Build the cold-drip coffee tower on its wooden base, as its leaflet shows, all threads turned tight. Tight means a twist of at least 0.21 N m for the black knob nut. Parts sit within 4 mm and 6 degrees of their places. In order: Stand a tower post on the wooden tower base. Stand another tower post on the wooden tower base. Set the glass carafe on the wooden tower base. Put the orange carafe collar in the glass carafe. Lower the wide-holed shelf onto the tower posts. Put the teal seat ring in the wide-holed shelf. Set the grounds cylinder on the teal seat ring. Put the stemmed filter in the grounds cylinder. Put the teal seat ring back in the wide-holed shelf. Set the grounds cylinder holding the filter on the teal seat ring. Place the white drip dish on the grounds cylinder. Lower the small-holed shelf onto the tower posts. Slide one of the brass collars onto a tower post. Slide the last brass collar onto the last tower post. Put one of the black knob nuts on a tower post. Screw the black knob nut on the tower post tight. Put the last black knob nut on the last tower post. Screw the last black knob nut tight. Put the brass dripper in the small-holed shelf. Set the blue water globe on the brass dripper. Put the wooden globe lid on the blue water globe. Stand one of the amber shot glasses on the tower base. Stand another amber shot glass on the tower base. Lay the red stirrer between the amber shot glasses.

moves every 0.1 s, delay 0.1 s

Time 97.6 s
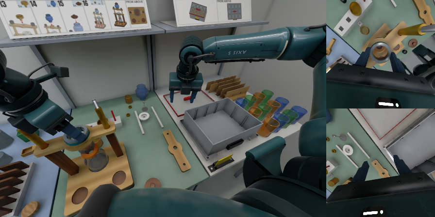C543 R520582348501598521600500495071e591519317 L439571300510598518585501447056e379513239 E477542

hold
hold
hold
R499500500500500500460 L500499500
R495498500500498500460 L500494500
R489498501499495500460 L500485501
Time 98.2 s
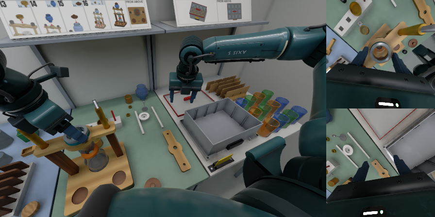C543 R519582348501598521600500495067e590519318 L439570300510598518585501447068e379513239 E477542

R477504502498491500466 L500473501500499500500
R465513502497488500500 L499463503500498500500
R457520503496484499500 L498459507500498500500e508483499
R453524504496482499500 L494462512500498500500e509484501
R452525508496482499500 L484472515500498500500
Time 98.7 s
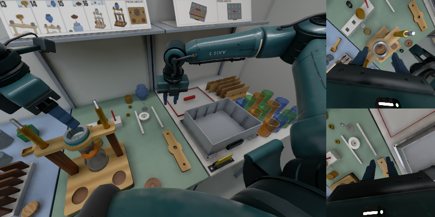C543 R503588350498599515598499517028e573520326 L439553302510598518586501449068e382506238 E477542

R453524512496482499500 L472482515500498500500
R457520521496482499500 L458490513500498500500
R462515530496482499500 L449494508500497500500
R471510541497482498500 L445495500500497500500
R478506547497482498500 L446496492500497500500
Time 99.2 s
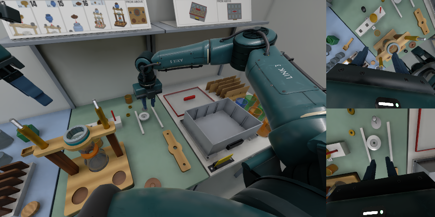C543 R480598361497600505587500549028e548529332 L419545308510598519588500453068e378510233 E477542

R486504544498484498500 L452496485500497500500e489508473
R491504539499487498500 L457495481
R494505531499490498500 L461498479500498501500
R496507520499492498500 L461505477500497501500
R499507510500495499500 L464518478500497500500
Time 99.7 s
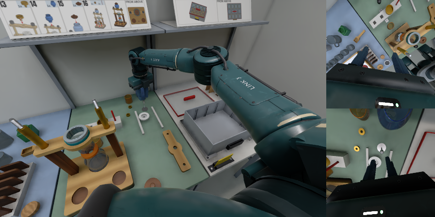C543 R473602381500600499572501570028e527539329 L392544298509598519591500458068e372516218 E477542

R501504505 L471533481500497500500
L479545486499497500500
L486551491499497500500
L491552494500497500500e497516485
L496550496500497500500
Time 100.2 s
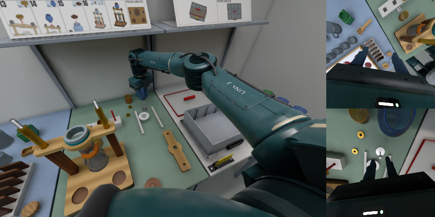C543 R474603382500600500570500571028e525540329 L381568291508598519593499463068e369528207 E477542

L498540498
L499528500500498500500
L500515500
hold
hold
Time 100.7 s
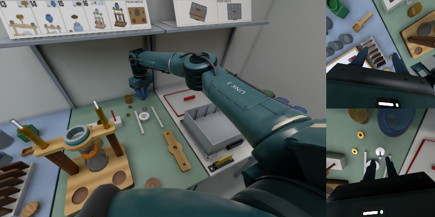C543 R474603382500600500571500571028e525540329 L381581290508598519594500465068e368531205 E477542

hold
hold
R500504499499500500500
R500509498
R499515498499500500500
R500517499499501500500
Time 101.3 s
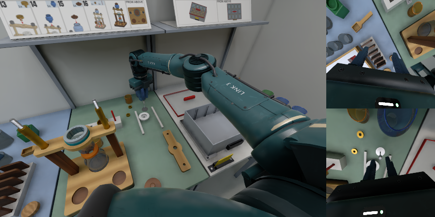C543 R474607382500600499571501571028e525542328 L381581290508598519594500465068e368531205 E477542

R500515499
R500510500
R500505500
hold
R500500500
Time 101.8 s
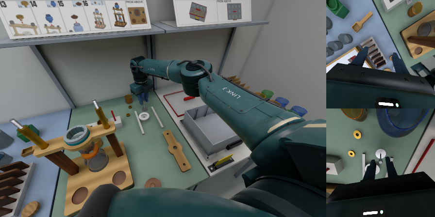C543 R474611381500600498571502570028e524545328 L381581290508598519594500465068e368531205 E477542

R500499500500500500472
hold
R500500500
hold
hold
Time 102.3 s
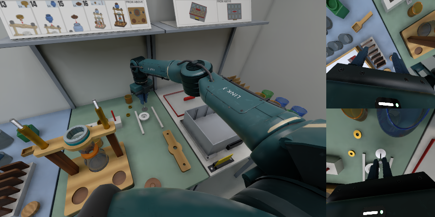C543 R474611381500600498571501570011e524544328 L381581290508598519594500465068e368531205 E477542

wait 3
R500494500
R500488498500499500500
R501481490500498500500
R503478479500497500500 L500500500
R506477467500496500500
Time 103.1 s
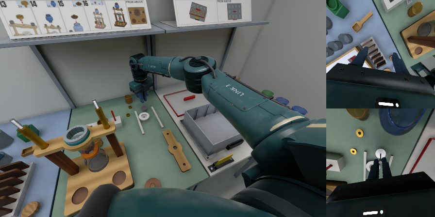C543 R474605378500600499570501572011e531538330 L381581290508598519594500465068e368531205 E477542

R507477457499495500500e536473505
R506477452499495500500e533473501
R505477451499495500500
R501476453500495499500 L500500500
R495472456500495499500
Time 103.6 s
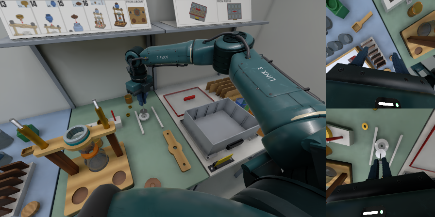C543 R477593355500600499563501578011e547525331 L381581290508598519594500465068e368531205 E477542

R488468459499495500500
R483465463499495500500
R478464468500495500500
R475463472500495500500
R472462475500495500500
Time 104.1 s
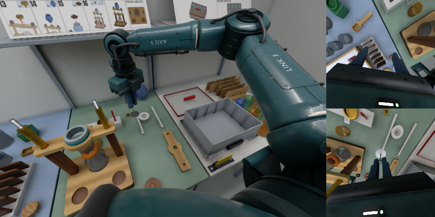C543 R467573334500600500554500584011e541515328 L381581290508598519594500465068e368531205 E477542

R470462478500495500500
R469462479500494500500
R469463478500494500500
R470465476500495500500
R471468473500495500500
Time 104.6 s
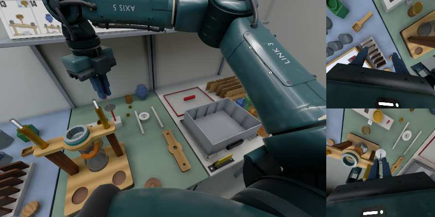C543 R451552322501600500545500589011e524507320 L381581290508598519594500465068e368531205 E477542

R474474469500495500500e474485478
R479483466500495501500
R487496464500496501500
R494508466500496500500
R497515473500497500500
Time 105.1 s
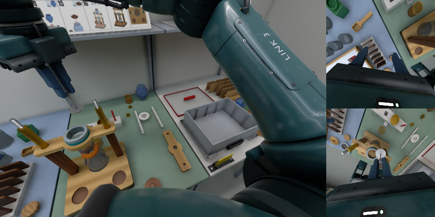C543 R441545306500600500538500592011e515502312 L381581290508598519594500465068e368531205 E477542

R498517482499497500500
R500515491
R501512498
R500507500
hold
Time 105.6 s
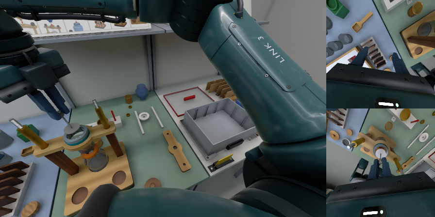C543 R441553299501600499535500594011e514504313 L381581290508598519594500465068e368531205 E477542

hold
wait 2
R500501501
R500504500
R500506500
R500506500499500500500
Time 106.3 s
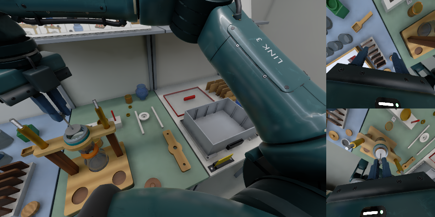C543 R441555299500600500535500594011e514504313 L381581290508598519594500465068e368531205 E477542

hold
R500502500
R500503500
R500504500
R500505500
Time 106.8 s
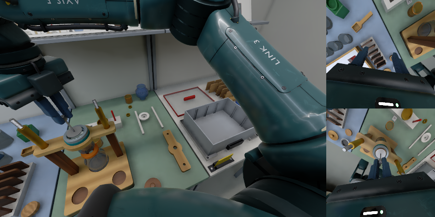C543 R441557299500600499535501594011e514506314 L381581290508598519594500465068e368531205 E477542

R500505500
hold
hold
hold
R500507500
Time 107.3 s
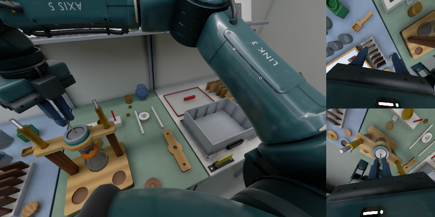C543 R441558299500600499535501594011e514506314 L381581290508598519594500465068e368531205 E477542

R500515500
R501521500
R501522500
R500523500
R500522500
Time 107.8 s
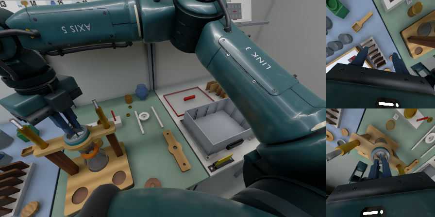C543 R441568299501600499535501594011e513510316 L381581290508598519594500465068e368531205 E477542

R500517499
R500512500
R500508500
R500506500
hold
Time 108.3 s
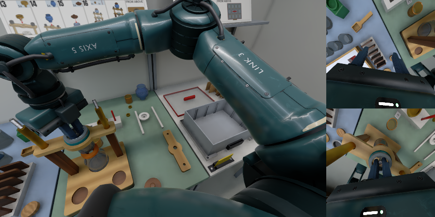C543 R441575299500600499535501594011e513513317 L381581290508598519594500465068e368531205 E477542

hold
R500501500500500500510
R500501500500500500503
R500500500
R500497500
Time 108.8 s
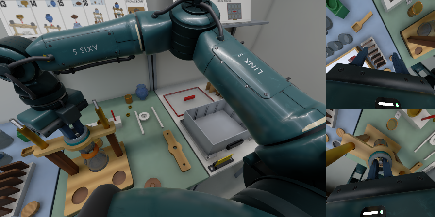C543 R441575299500600499535501594013e513513317 L381581290508598519594500465068e368531205 E477542

R500493500
R500489500
R500487500
R500487500
R500488500
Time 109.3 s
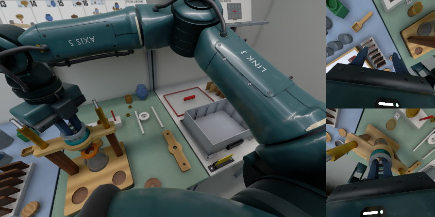C543 R441570299500600499535501594013e513511316 L381581290508598519594500465068e368531205 E477542

R500489500
R499491500
R499495500
R500498500
hold
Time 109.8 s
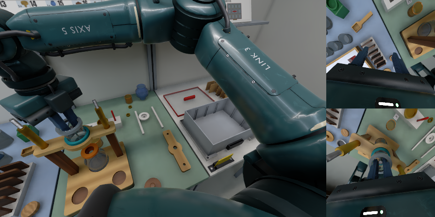C543 R441566299500600499535501594013e513510316 L381581290508598519594500465068e368531205 E477542

hold
hold
R500494501500498500500
R501486502500497500500
R504478508500495500500
R508476517500494500500
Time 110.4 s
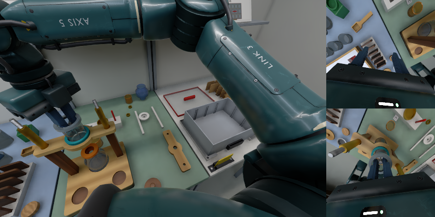C543 R442561301500600499531501595013e515508316 L381581290508598519594500465068e368531205 E477542

R514485530500492500500
R519498541501490500500
R523511548502489499500
R527521556503490498540
R529534557504489497540
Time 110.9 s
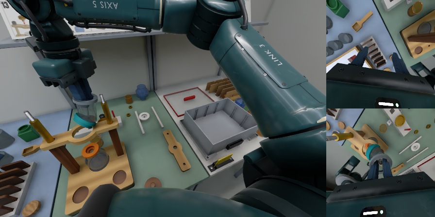C542 R450557320497600496512505599013e526511324 L381581291508598520594500465068e368532206 E477542

R530542554505489496540
R526531542504488498540e522512510
R526530537503487499540e521515510
R524535537502487500540e519519510
R521538537501488500540
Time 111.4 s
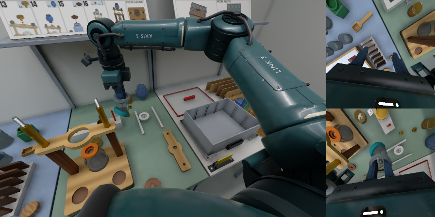C543 R465577343500600499490501599018e538521329 L381581290508598519594500465068e368531205 E477542

R518539535501488500540
R515541533501487500540
R513544531500487500540
R511546528500487500540
R508546522501487500540
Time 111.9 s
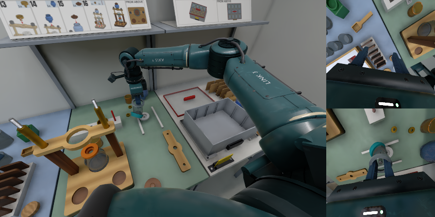C543 R473600360500600499467501594018e541535332 L381581290508598519594500465068e368531205 E477542

R505542514501488500540
R503535508500491499540
R502527503500495499540
R502528501501498498540
R501528501501499497540
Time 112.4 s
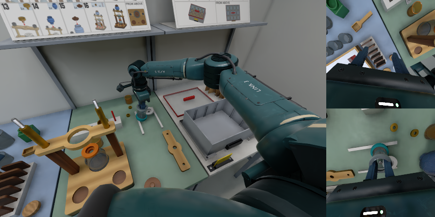C542 R474609366497600499454499589019e540541333 L381581291507598520594500465068e367532206 E477542

R501527500501500497540
R500527499501501497540
R500527499500501496540
R499526499500500496540
R499526499501500497540
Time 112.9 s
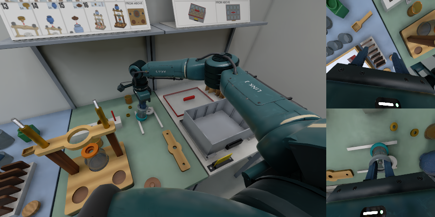C542 R474609366497600499453499588019e540541333 L381581291507598520594500465068e367532206 E477542

R499526499501501497540
R499526499500501497540
R499526499500501496540
R499526498501501496540
R499526498501501497540
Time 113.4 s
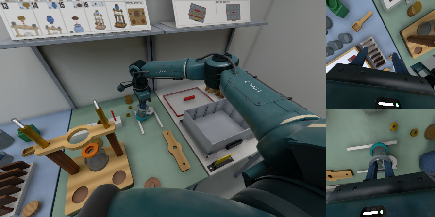C542 R474609366497600500454499589019e540541333 L381581291507598520594500465068e367532206 E477542

R499526498500501497540
R499526498500500497540
R499526498500500497540
R499526498500501497540
R499526498500501497540
R499526498500501497540
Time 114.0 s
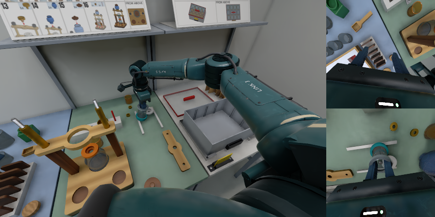C542 R474609366497600500454499589019e541541333 L381581291507598520594500465068e367532206 E477542

R499526498500500497540
R499526498500500496540
R499526498500501496540
R499526498500501497540
R499526498500501497540
R499526498500500497540
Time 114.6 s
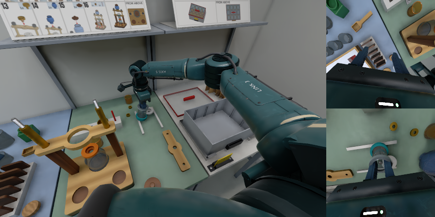C542 R474609366497600500453499588019e541541333 L381581291507598520594500465068e367532206 E477542

R499526497500500497540
R499526497500501497540
R499526497500501496540
R499526497500500496540
R499526497500500497540
R499526497500501497540
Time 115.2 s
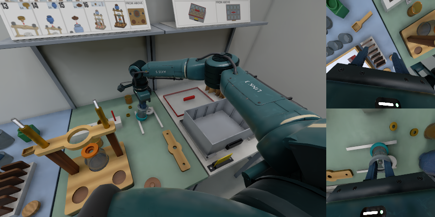C542 R474609366497600500453498588019e541541333 L381581291507598520594500465068e368532206 E477542

R499526497500501497540
R499526497499500496540
R499526497499500497540
R499526497500500497540
R499526497500501497540
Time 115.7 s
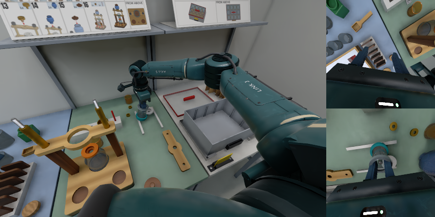C542 R474609366496600500453498588019e541541333 L381581291507598520594500465068e367532206 E477542

R498526497500501496540
R498526497500500496540
R499526497500500497540
R499526497499500497540
R499526497499501497540
